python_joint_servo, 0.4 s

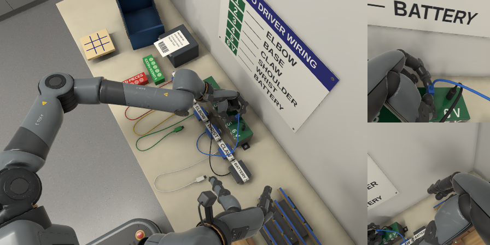R joints 52 26 -32 132 27 -115 126, 522 -4 326, 35 65 -68, 74 -64 -23, 96, tips 17 -13 122, 29 106 124, 6 107 125, -18 107 121. L joints 45 67 -54 95 76 -31 65, 685 219 76, 6 -69 -72, -97 -21 12, 1, tips 17 -34 107, 25 -58 109, 6 -45 64, -14 -44 56. Torso joints 595. Camera 399 -62 949, 13 37 -92, 88 -47 -6
right.servo_j([0.911, 0.456, -0.564, 2.300, 0.478, -2.008, 2.204])
right.gripper.move(0.096)
right.move_thumb(0.017, -0.013, 0.122)
right.move_index(0.029, 0.106, 0.124)
right.move_middle(0.006, 0.107, 0.125)
right.move_ring(-0.018, 0.107, 0.121)
left.servo_j([0.779, 1.174, -0.941, 1.653, 1.331, -0.542, 1.132])
left.gripper.move(0.001)
left.move_thumb(0.017, -0.034, 0.107)
left.move_index(0.025, -0.058, 0.109)
left.move_middle(0.006, -0.045, 0.064)
left.move_ring(-0.014, -0.044, 0.056)
torso.move(0.595)

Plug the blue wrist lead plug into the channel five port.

right.servo_j([0.914, 0.455, -0.563, 2.294, 0.481, -2.006, 2.202])
left.servo_j([0.780, 1.168, -0.975, 1.636, 1.347, -0.501, 1.099])
left.move_thumb(0.020, -0.053, 0.097)
left.move_index(0.024, -0.040, 0.097)
left.move_ring(-0.014, -0.043, 0.056)
torso.move(0.593)
